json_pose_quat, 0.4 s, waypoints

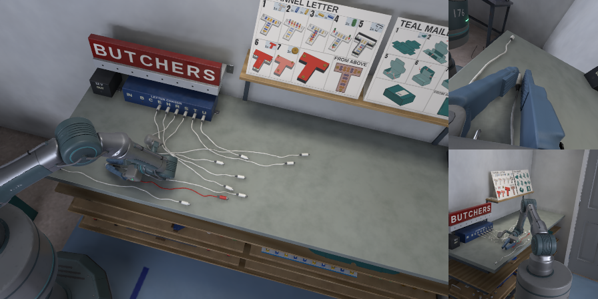R 419 -285 33, 14 93 -34, 98 -9 17, 10. Base. Camera -294 -729 1255, 57 1 -82, 12 -99 7
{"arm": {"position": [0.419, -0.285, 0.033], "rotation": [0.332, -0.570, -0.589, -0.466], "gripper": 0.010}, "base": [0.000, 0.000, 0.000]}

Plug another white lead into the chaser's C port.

{"arm": {"position": [0.433, -0.196, 0.066], "rotation": [0.282, -0.642, -0.507, -0.502], "gripper": 0.000}}
